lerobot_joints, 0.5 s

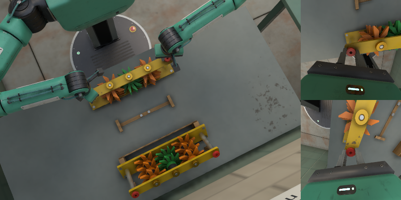R joints 103 51 -99 134 96 -85 146, 404 -184 159, 1 0 -100, 90 44 1, 28. L joints 109 50 -105 134 98 -82 -118, 399 188 162, 1 1 -100, -34 -94 -1, 28. Torso joints 628. Base. Camera 712 -59 1367, -14 8 -99, 43 90 1
{"right_j1.pos": 102.9, "right_j2.pos": 50.9, "right_j3.pos": -98.9, "right_j4.pos": 134.0, "right_j5.pos": 96.0, "right_j6.pos": -85.0, "right_j7.pos": 146.0, "right_grip.pos": 25, "left_j1.pos": 108.6, "left_j2.pos": 50.2, "left_j3.pos": -104.5, "left_j4.pos": 134.5, "left_j5.pos": 97.9, "left_j6.pos": -82.4, "left_j7.pos": -117.6, "left_grip.pos": 25, "t1.pos": 627.8, "forward.pos": 0.0, "left.pos": 0.0, "turn_left.pos": 0.0}

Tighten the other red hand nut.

{"right_j1.pos": 102.9, "right_j2.pos": 51.1, "right_j3.pos": -98.8, "right_j4.pos": 134.2, "right_j5.pos": 96.2, "right_j6.pos": -84.6, "right_j7.pos": 164.0, "right_grip.pos": 23, "left_j1.pos": 106.9, "left_j2.pos": 50.4, "left_j3.pos": -102.7, "left_j4.pos": 134.7, "left_j5.pos": 97.4, "left_j6.pos": -83.2, "left_j7.pos": -161.5, "left_grip.pos": 23, "t1.pos": 628.0, "forward.pos": -0.1, "left.pos": 0.0, "turn_left.pos": 0.0}
